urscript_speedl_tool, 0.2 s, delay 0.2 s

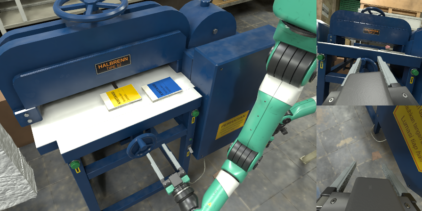R 455 977 703, -31 95 -3, -1 3 100, 80. L -2 692 483, -52 -23 82, 85 -24 47, 50. Base. Camera 1388, 0 70 72, 100 0 0

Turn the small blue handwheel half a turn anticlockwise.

halt
